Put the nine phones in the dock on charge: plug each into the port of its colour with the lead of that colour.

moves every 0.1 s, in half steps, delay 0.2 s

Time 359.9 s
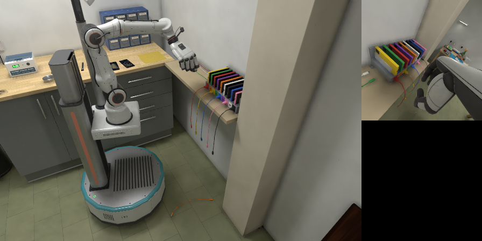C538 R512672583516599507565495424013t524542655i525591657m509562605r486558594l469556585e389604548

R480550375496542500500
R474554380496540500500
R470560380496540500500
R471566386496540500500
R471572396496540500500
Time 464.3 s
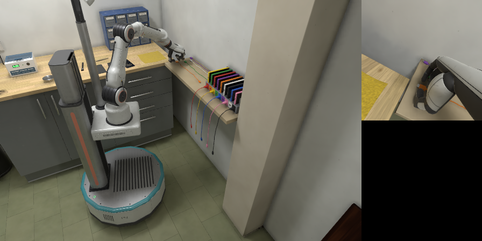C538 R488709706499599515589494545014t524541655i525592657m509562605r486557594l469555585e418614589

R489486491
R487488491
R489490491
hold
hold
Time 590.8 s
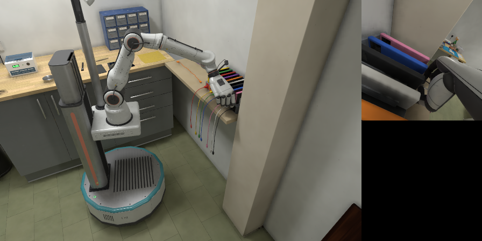C538 R566704538518598502544494410001t524550656i526581658m509564589r486561579l468559572e438612555

hold
R500500500502502500500
R498500502502504500500
hold
R500498500502502500500
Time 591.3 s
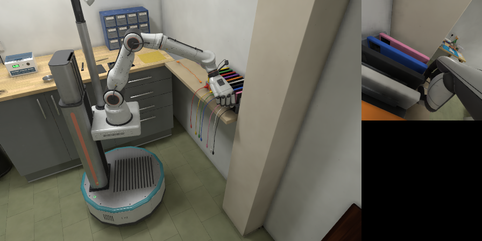C538 R566704538517598503543496410001t525550656i526581658m509564589r486561579l468559572e438612555

R500500500
hold
hold
hold
hold
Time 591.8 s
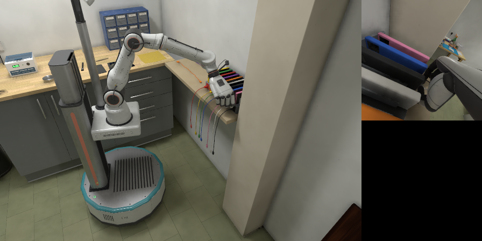C538 R565705538517598504541497409001t525550656i526581658m509564589r486561579l468559572e438613555

R500498500502500500500
hold
R500500500504500502500
R500500502504500502500
R500500500504500502500
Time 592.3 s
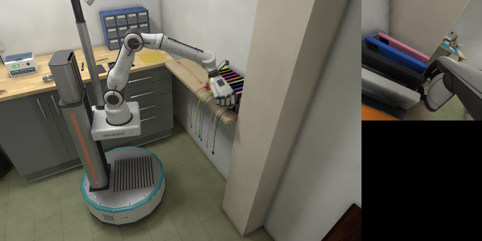C538 R565705538517598505541498409001t525550656i526581658m509564589r486561579l468559572e438612555

hold
hold
hold
hold
hold
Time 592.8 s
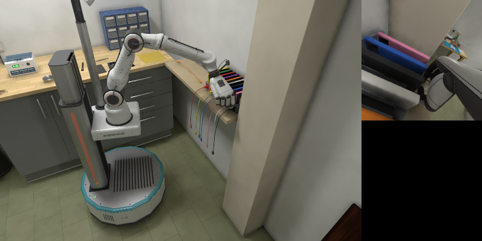C538 R565705539516598508541500409001t525550656i526581658m509564589r486561579l468559572e439613555

hold
hold
hold
R498500500
hold
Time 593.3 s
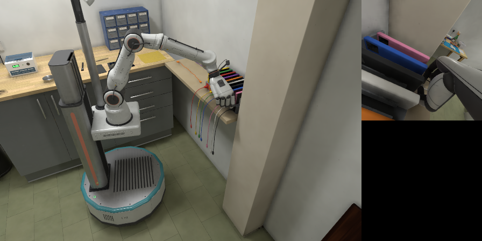C538 R565705539516598508541500409001t525550656i526581658m509564589r486561579l468559572e439613555

hold
hold
hold
hold
hold
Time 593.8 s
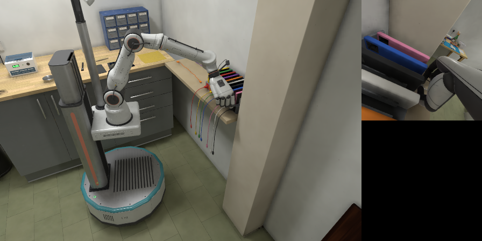C538 R565705539516598508541500409001t526550656i526581658m509564589r486561579l468559572e439613555

hold
R498498498
hold
hold
Rt502515492i501489494
hold
R498498498
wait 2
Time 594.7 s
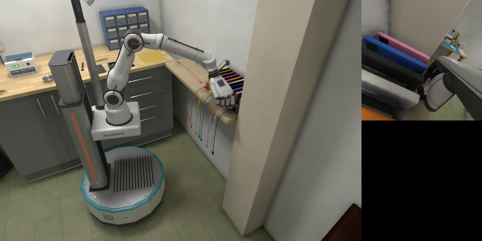C538 R565705539516598508541501409001t525550656i526581658m509564589r486561579l468559572e438613555

hold
hold
hold
hold
hold
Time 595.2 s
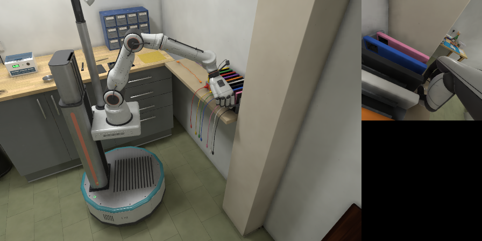C538 R565705538516598508541500409001t526550656i526581658m509564589r486561579l468559572e438613555

R496500498
hold
hold
hold
hold
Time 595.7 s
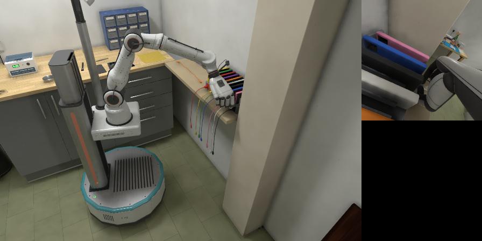C538 R565705538516598508541500409001t526550655i526581658m509564589r486561579l468559572e438612554

hold
hold
hold
hold
hold
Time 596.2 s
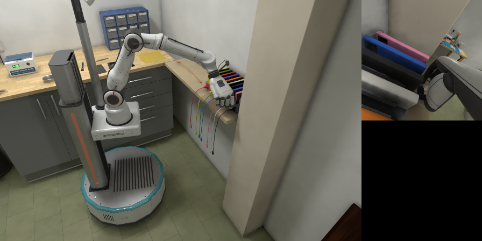C538 R565705538516598508541500409001t526550655i526581658m509564589r486561579l468559572e438612554

R496498500t500514492
hold
R498498500
hold
hold
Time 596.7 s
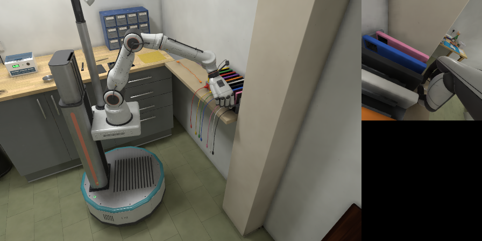C538 R565705538516598508541501409001t526551655i525581658m509564589r486561579l468559572e438612555

R498498500
hold
hold
hold
hold
